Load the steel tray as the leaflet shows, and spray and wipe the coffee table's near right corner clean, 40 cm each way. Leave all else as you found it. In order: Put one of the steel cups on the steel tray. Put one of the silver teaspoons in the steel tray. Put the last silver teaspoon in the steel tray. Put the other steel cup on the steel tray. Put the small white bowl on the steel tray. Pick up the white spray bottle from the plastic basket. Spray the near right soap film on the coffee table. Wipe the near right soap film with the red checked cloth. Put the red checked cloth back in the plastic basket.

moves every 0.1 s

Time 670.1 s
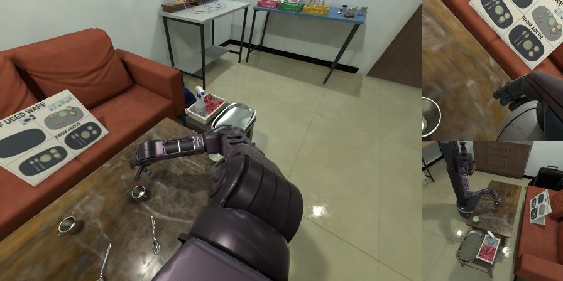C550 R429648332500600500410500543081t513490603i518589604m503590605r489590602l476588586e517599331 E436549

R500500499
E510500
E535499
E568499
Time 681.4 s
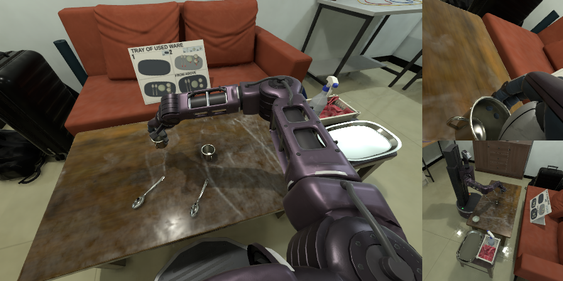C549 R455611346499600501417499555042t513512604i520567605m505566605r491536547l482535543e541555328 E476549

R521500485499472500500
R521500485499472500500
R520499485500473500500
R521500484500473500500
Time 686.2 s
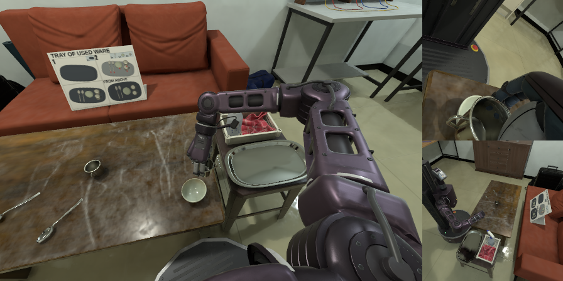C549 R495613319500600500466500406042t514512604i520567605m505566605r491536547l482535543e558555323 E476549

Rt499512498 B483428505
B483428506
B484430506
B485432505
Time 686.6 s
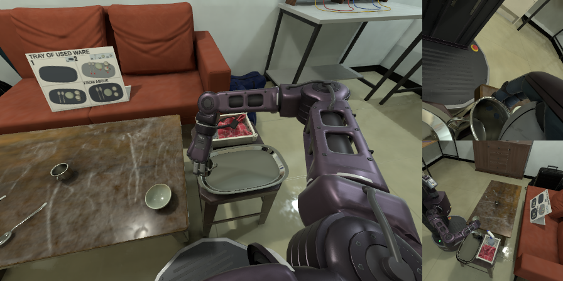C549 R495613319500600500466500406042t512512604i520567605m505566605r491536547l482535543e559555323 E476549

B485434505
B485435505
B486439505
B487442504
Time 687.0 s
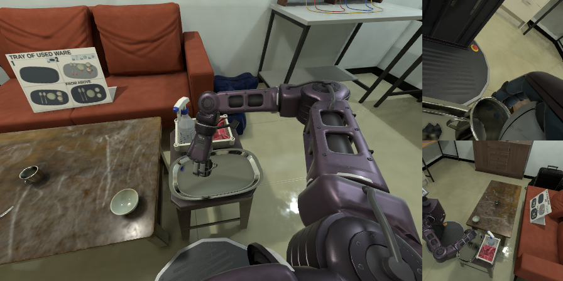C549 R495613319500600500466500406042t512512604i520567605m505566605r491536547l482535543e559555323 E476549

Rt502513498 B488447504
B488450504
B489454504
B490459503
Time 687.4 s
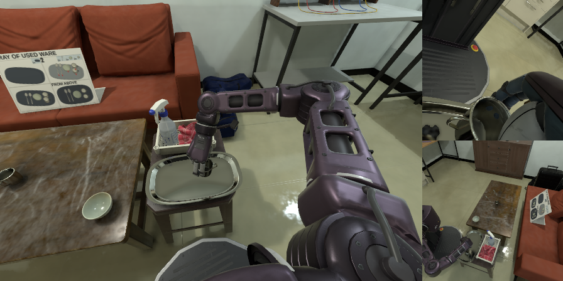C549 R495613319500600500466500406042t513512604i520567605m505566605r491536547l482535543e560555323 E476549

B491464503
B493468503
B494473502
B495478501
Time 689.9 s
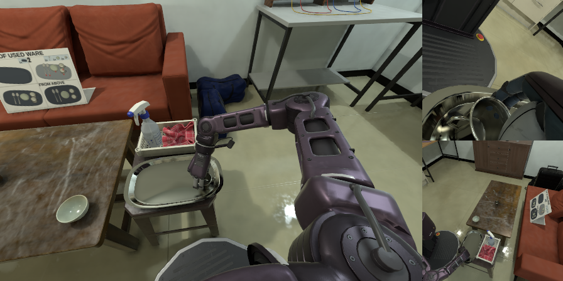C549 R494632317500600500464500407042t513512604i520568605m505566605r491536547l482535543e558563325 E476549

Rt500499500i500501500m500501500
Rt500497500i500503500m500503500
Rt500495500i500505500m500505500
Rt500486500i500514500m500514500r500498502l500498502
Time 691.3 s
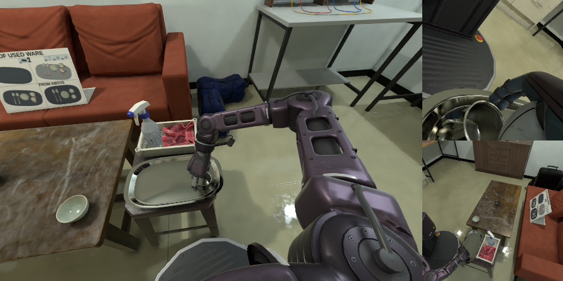C549 R494628317500600500464500407070t513498604i520580605m505580605r491534555l482533548e559562325 E476549

R500464500l500500501e504481500
R499468499e505485499
R500481499l501500501e502490500
R500493499e500495500
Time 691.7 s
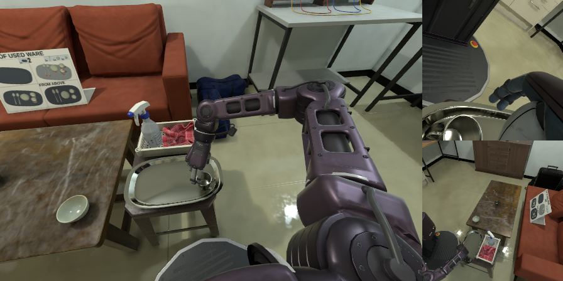C549 R494617317500600500464500407070t513498604i520580605m505580605r491534556l482533549e561554325 E476549

hold
Rl500500501
hold
Ri500501500m500501500
Rt500497500i499504500m500503500r500497509l501498505
Rt500494499i498506499m499507500r499509534l501500521
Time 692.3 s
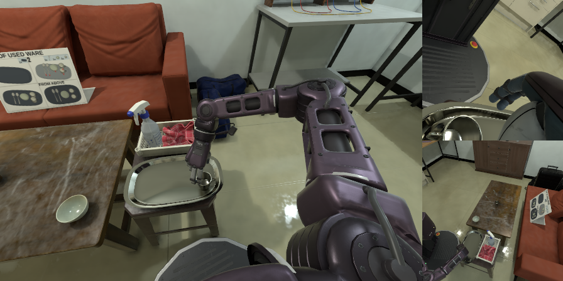C549 R494617317500600500464500407071t513497604i520582605m505581605r491533557l482532551e561554325 E476549

Rt500492499i498505499m498508500r498533545l498520538
Ri499505499m498507500r498555535l493549533
Rr499549514l493551516
Rr500524501l497533499
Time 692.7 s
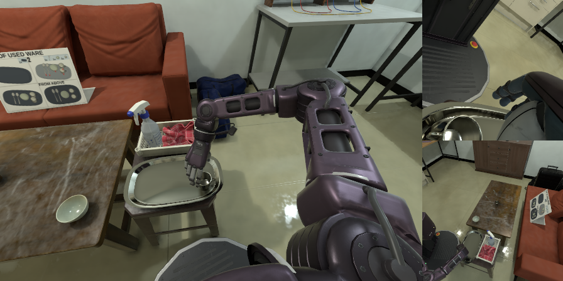C549 R494617317500600500464500407081t513490603i518589604m503589605r489580604l477573592e561554325 E476549

Rr500510498l500514494
R500500500500499500500t500505501i500495501m500494500r500496499l501492502
R504499500500493500500t500512501i500488501m500488500r500489500l500489503
R509498500500487500500t500515501i500486501r500488500l500488503e498496501
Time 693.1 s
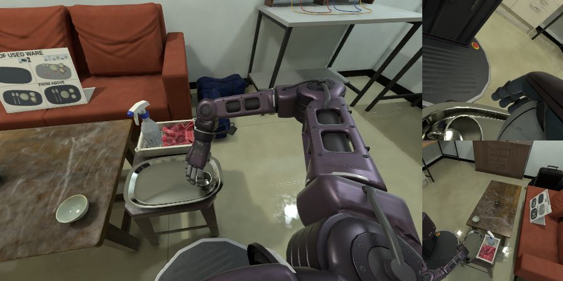C549 R495617317500600500468500405077t513494604i518583605m503584605r489582602l477574592e560554325 E476549

R513498500500483500500t500513500i500488500m500488500r500488500l499490500
R515498500500480500500t500512500i500489500m500488500r500489500
R515498501500481499500t500513500i500489500m500488500r500488500
R513498501500483499500t500506500i500493500m500492500r500496500l500505499
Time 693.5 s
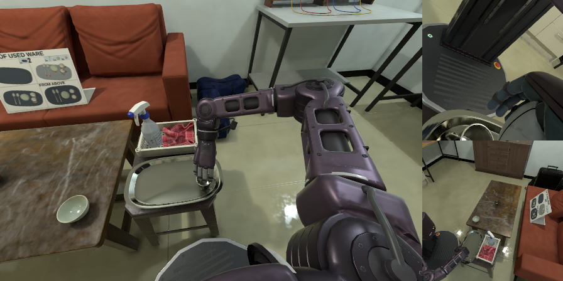C549 R501617317500600500494500400045t513511605i518568606m503569606r490567602l477564592e560554325 E476549

R510498500501486500500t500505500i500498500m500499500r500497500l500502500
R508498500501489500500i500496500m500495500r500497500l500499500e489467501
R505499500500494499500i500497500m500498500e489470501
R501499500500498499500t500507499i500494499m500496499
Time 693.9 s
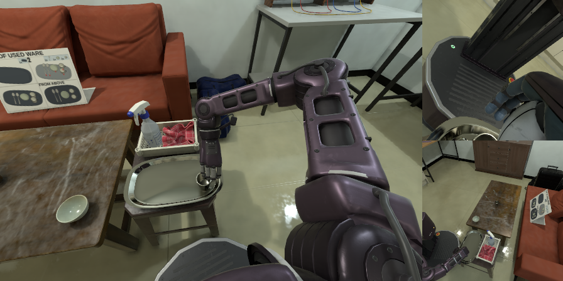C549 R505616318500600500510500401035t513515605i518563606m503564606r490563602l477564592e556544325 E476549

Rt500502500i500498500m500499500
Rt500506499i500497499m500498499
Rt500498500i500501500m500499500
B501505503
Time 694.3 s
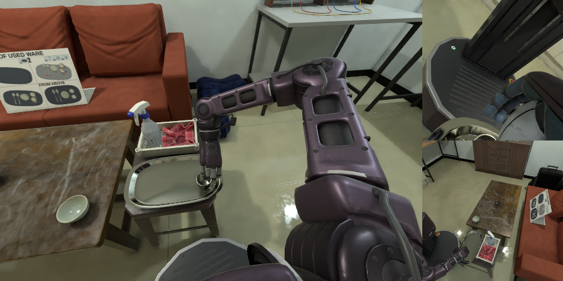C549 R504616318500600500511500401028t513520604i518560605m503562605r490562602l476564592e556545325 E476549

B504513507
B507523513
B510532518
B512541523
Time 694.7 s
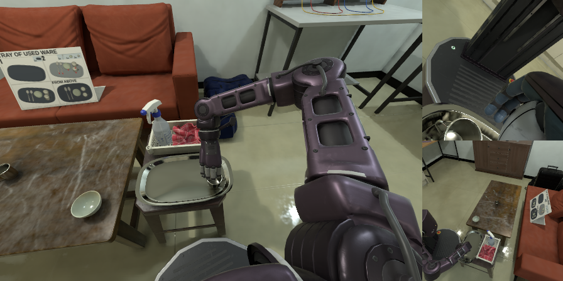C549 R504616317500600500511500401032t513517604i518561605m503562605r490562602l476564592e555545325 E476549

B514548526
B516555530
B517559533
B518563535
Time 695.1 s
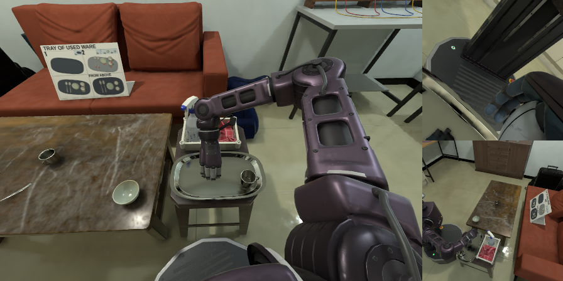C549 R504616317500600500511500401032t513517604i518561605m503562605r490562602l476564592e556545325 E476549

B519566537
B519568538
B519568538
R500499499 B519566536
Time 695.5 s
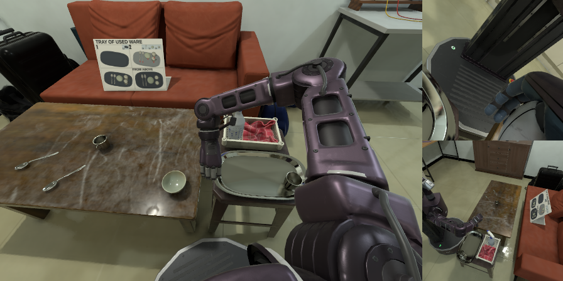C549 R504616317500600500511500401032t513517604i518561605m503562605r490562602l476564592e556545325 E476549

B517561534
B516557531
B515552529
B513545525
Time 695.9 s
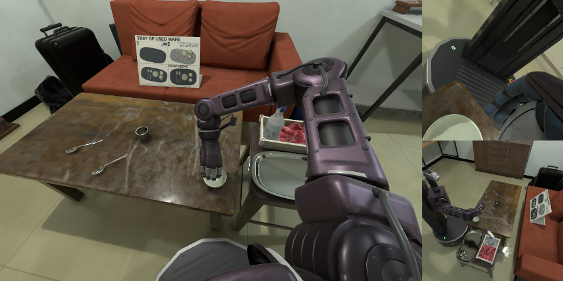C549 R505616318500600500511500401032t513517604i518561605m503562605r490562602l476564592e556545325 E476549

B511536521
B509529516
B506519510
B503509505
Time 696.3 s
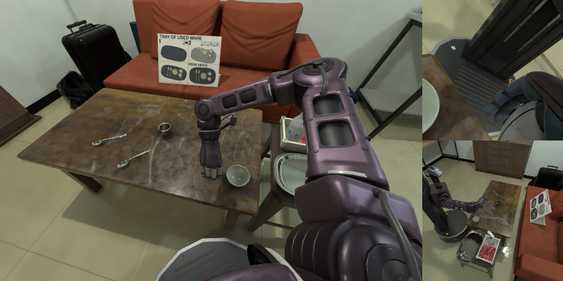C549 R505616318500600500511500401032t513517604i518561605m503562605r490562602l476564592e557545325 E476549

B503503503
B509503505
B518507510
B528511516
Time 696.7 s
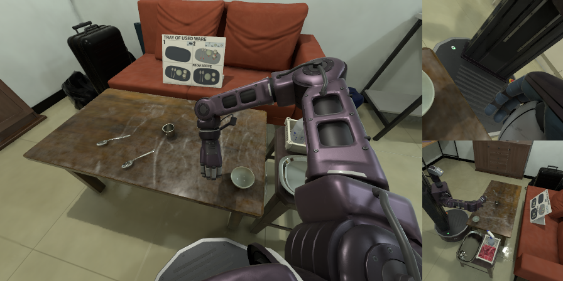C549 R504616318500600500511500401032t513517604i518561605m503562605r490562602l476564592e555545326 E476549

B536514520
B543517524
B550519528
B555522531
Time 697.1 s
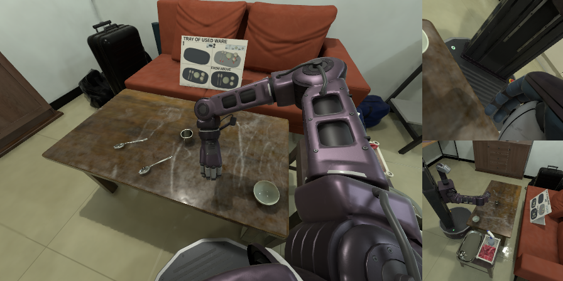C549 R504616318500600500511500401032t513517604i518561605m503562605r490562602l476564592e556545326 E476549

B559524533
B562525535
B565526537
B565527537
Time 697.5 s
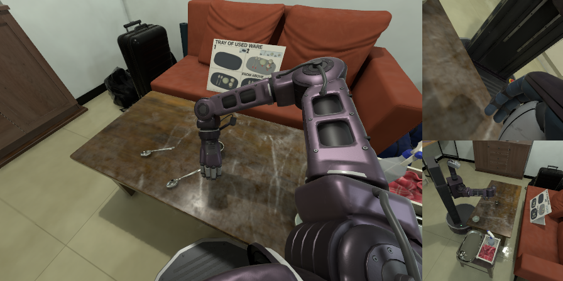C549 R504616317500600500511500401032t513517604i518561605m503562605r490562602l476564592e556545325 E476549

B566527537
B564526536
B560524534
B556522532
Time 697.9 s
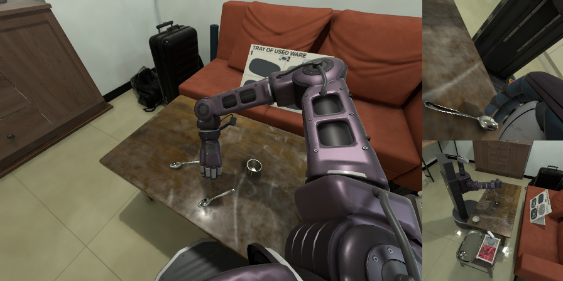C549 R504616317500600500511500401032t513517604i518561605m503562605r490562602l476564592e556545325 E476549

B551520529
B545518525
B538515521
B530512517
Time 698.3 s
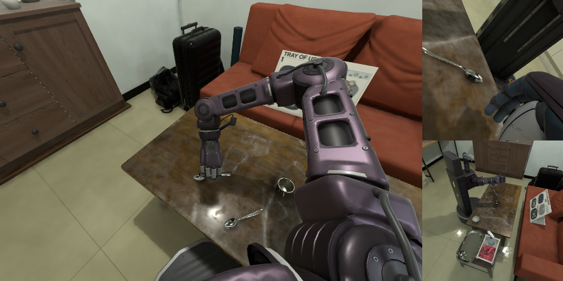C549 R505616317500600500511500401032t513517604i518561605m503562605r490562602l476564592e556545325 E476549

B521508512
B512504507
hold
hold
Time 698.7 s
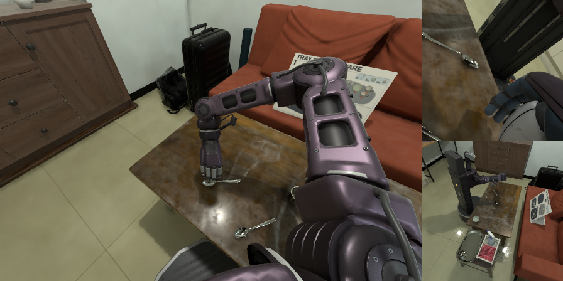C549 R505616317500600500511500401032t513517604i518561605m503562605r490562602l476564592e556545325 E476549

hold
hold
R502517501
R505534502
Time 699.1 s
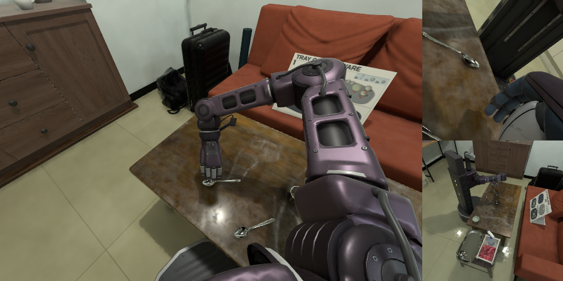C549 R505619318500600500511500401032t513517604i518561605m503562605r490562602l476564592e556546326 E476549

R505540502e494521503
R504538502e494519503
R502531501501501500500e496517501
R501524500e495514501
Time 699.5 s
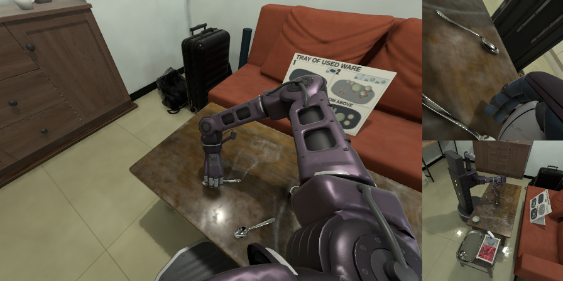C549 R507635319500600500510500400032t513517604i518561605m503562605r490562602l476564592e553555327 E476549

R500513499
hold
hold
hold
hold
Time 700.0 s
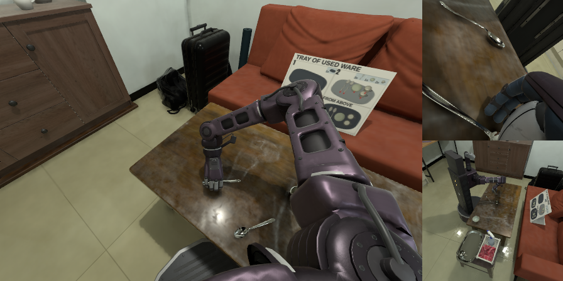C549 R507639319500600500510500400032t513517604i518561605m503562605r490562602l476564592e553557327 E476549

hold
R499499500
hold
R499499500
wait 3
R500501500
R500502500
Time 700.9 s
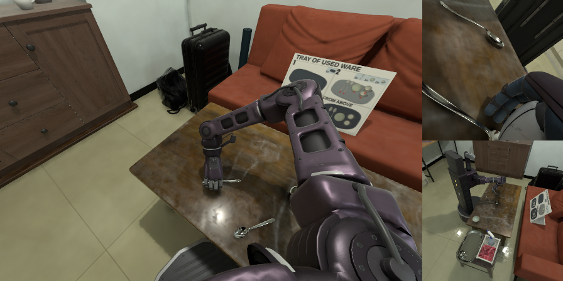C549 R507639319500600500510500400032t513517604i518561605m503562605r490562602l476564592e552557327 E476549

R500503499
R500503499
R500503499
R500503499
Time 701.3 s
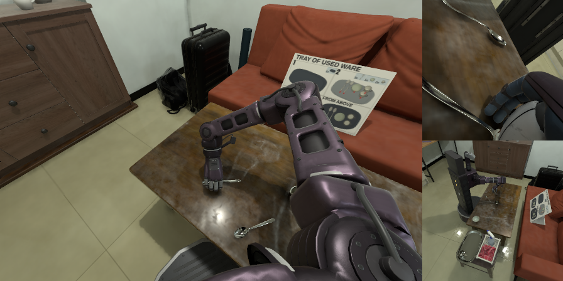C549 R507640319500600500510500400032t513517604i518561605m503562605r490562602l476564592e552558327 E476549

R500503499
R500499500
Ri500501501
hold
R499500499
hold
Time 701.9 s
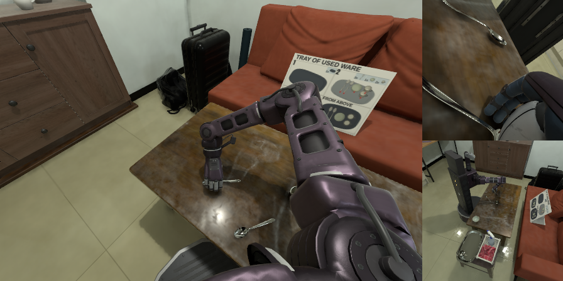C549 R507640319500600500510500400032t513517604i518561606m503562605r490562602l476564592e552558327 E476549

hold
Rt500504500i499494499m500495500r500494500l500496500
hold
Rt500504500r500494500l500496500
Rt500503500i500496500m500495500r500494500l500495500
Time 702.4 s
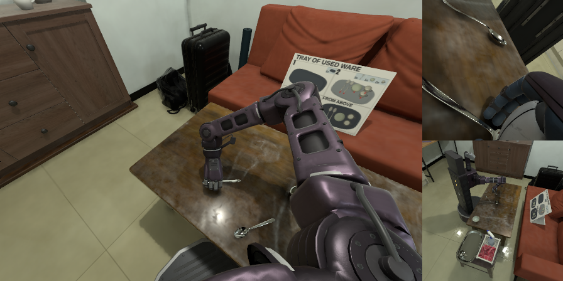C549 R506640319500600500510500400024t513520604i517556605m503557605r490557602l476560592e552558327 E476549

Rt500503500r500494500l500495500
Rt500503500i500497500m500495500r500494500l501494500
Rt499504500i500496500m500495500r500494500l501494500
Ri500496500m500495500r500494500l500494500
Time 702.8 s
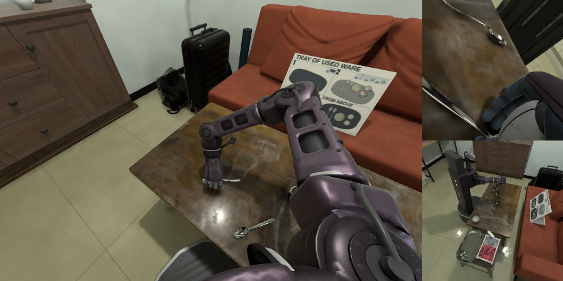C549 R506640319500600500510500400016t513523604i517552605m503552605r489550603l477553592e552558327 E476549

Rt500504500i500496500m500495500r500494500l500494500
Rt500504500i500496500m500495500r500494499l500494500
Rt500504500i500496500m500495500l500494500
Rt500504500i500496500m500495500
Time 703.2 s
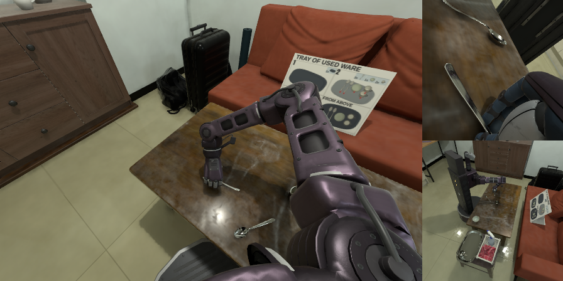C549 R506640319500600500510500400007t513527604i517548605m503546605r489543602l477546592e552558327 E476549

Rt500505500i500495500
Rt500505500i500495500
Rt500504499i500498499r500497500l500497500
Rt500508497i500497498m500499499r500499500
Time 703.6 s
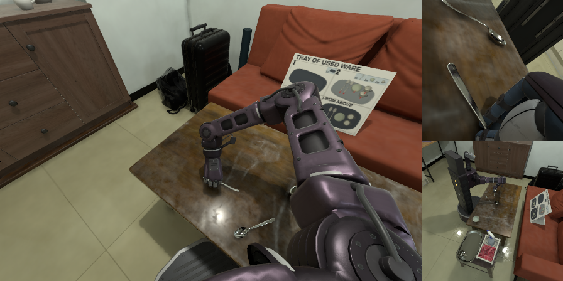C549 R506640319500600500510500400001t513529605i517545606m503542605r489543602l476543592e552558327 E476549

Rr501498499
Rt500509497i500496498m500497499r501497499l501498499
Rt500505499i500496499r501497499
Rt500505499r500500499l500501500
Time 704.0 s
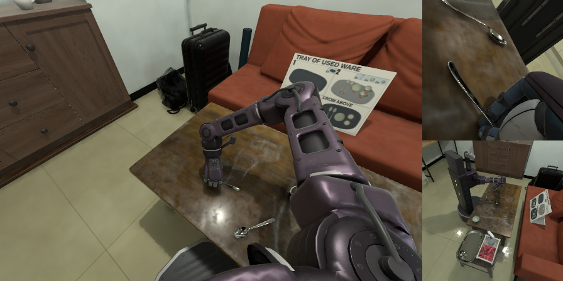C549 R507640319500600500510500400000t513535603i518544605m503540604r490540602l477540592e552558327 E476549

Rr499500500l500499500
R500498500r500501500
R500489500l500499500
R500480499i500496499
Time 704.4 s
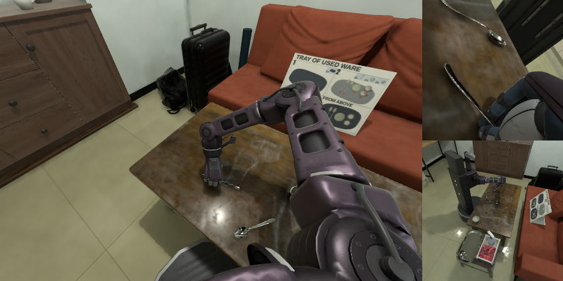C549 R507638319500600500509500400000t513535603i518543605m503540605r490541602l477539592e553557327 E476549

R500474499
R500474499
R500483500t501505498m501498499
R499494499
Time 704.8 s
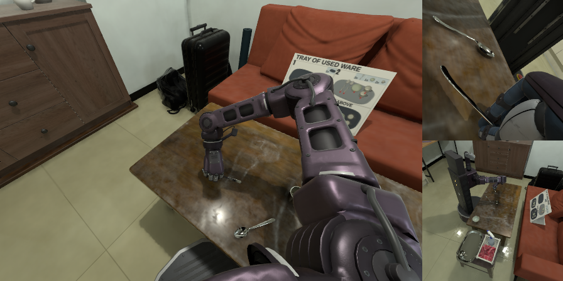C549 R507629319500600500510500400000t513535603i518543605m503540605r490541602l477540592e556553326 E476549

hold
hold
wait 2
R500483501500501500500e502489499
R499468504500504500500e507481497
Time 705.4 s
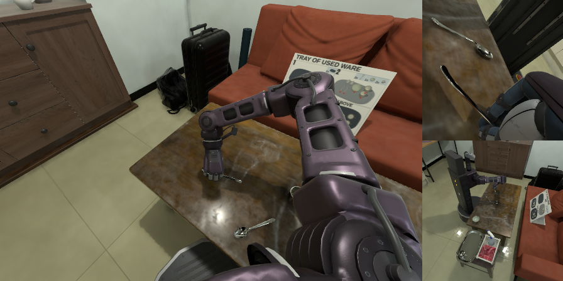C549 R507626319500600500509500400000t513535603i518543605m504540604r490541602l477540592e556551326 E476549

R498469512500513500500e510484496
R497478520500521500500l500501500
R496488524500525500500
R496494525500527500500
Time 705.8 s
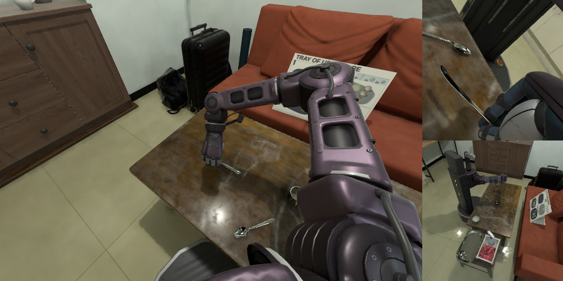C549 R505617327500600500483500401000t513535603i518543605m504540604r490541602l477540592e560546324 E476549

R496498525500527500500m499500500l500504500
R497500524500525500500m500498500l500499500e506502498
R497500521500522500500l500501500e503500499
R497499519501520500500l500498500
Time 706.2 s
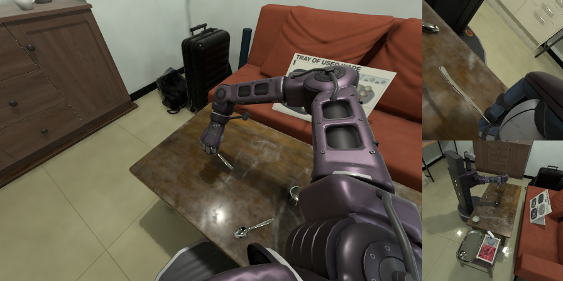C549 R504617337500600499448500414000t513535603i518543605m504540605r490541602l476541592e562547324 E476549

R497499515501516500500
R498499511500513500500
Rm500500499l501503500
R500500502
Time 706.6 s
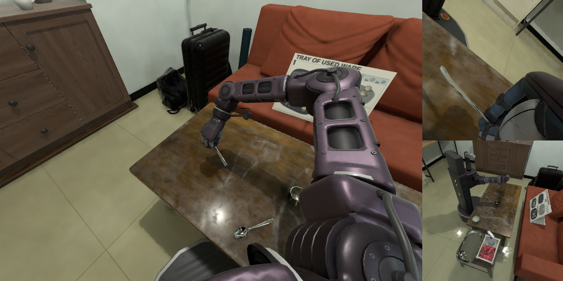C549 R503616342500600499433500425000t513535603i518543605m504539605r490541602l477541592e564548323 E476549

R500500500501500501500l500501500
Rm500498499l500498500
Rl500497500
R499499499
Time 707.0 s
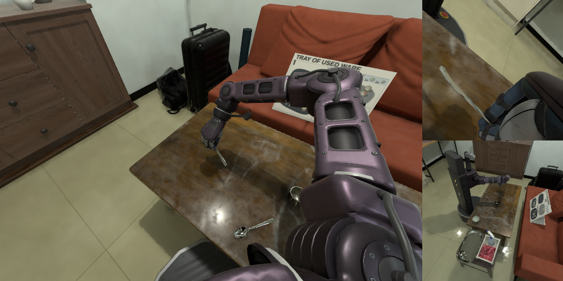C549 R503616342499600500433499426000t513535603i518543605m504540605r490541602l477541592e564548323 E476549

B496497494
B490493483
B482488471
B475484460
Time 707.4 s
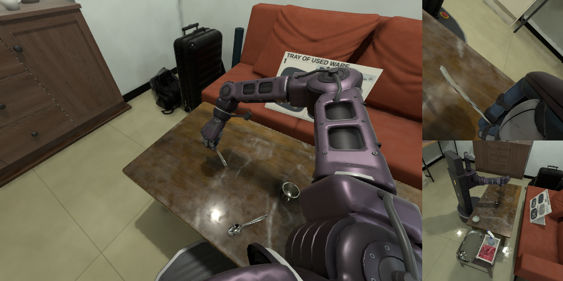C549 R503616342500600500433500425000t513535603i518543605m504539604r490541602l477540592e565548323 E476549

B469480450
B463477441
B458474433
B454472426
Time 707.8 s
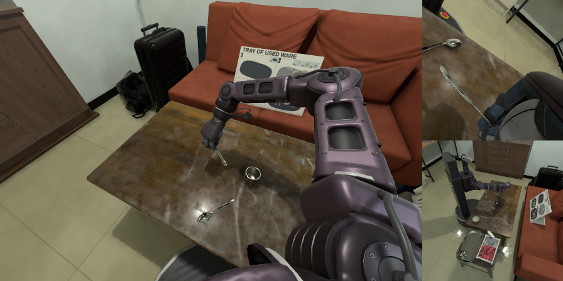C549 R503616342500600500433500425000t513535603i518543605m504539604r490541602l477540592e564548323 E476549

B452471423
B450470420
B451470421
B452471423
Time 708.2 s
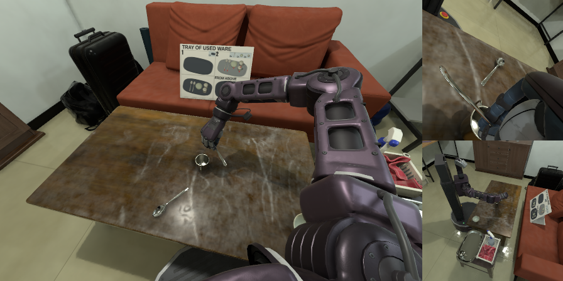C549 R503616342499600500433499425000t513535603i518543605m504539604r490541602l477540592e564548323 E476549

B454472426
B457474431
B463477440
R499500500500500499500 B468479448
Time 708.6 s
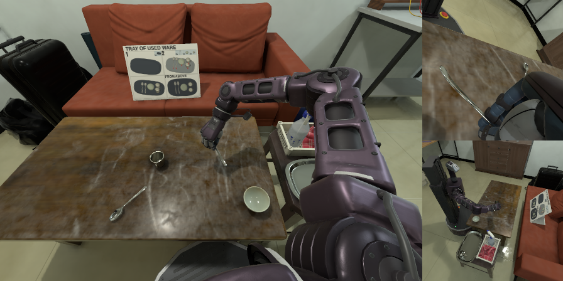C549 R503616342499600500433499425000t513535603i518543605m504539604r490541602l477540592e563548323 E476549

B475483459
B482488470
B489493482
B495496491
